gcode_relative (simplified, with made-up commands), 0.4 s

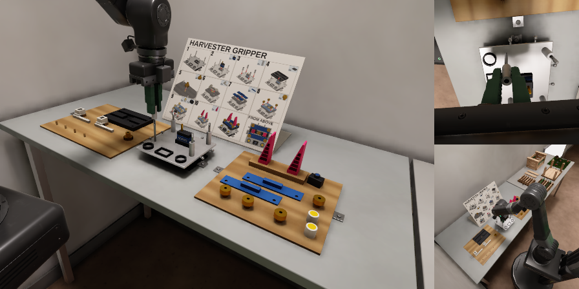R 485 -128 129, 0 0 -100, 98 -22 0, 13. Base. Camera -116 -477 399, 85 24 -47, 31 -95 7

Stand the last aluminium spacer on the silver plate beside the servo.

G91 G1 X-0.8 Y0.0 Z-9.7 A0.0 B0.0 C0.0 S0.0
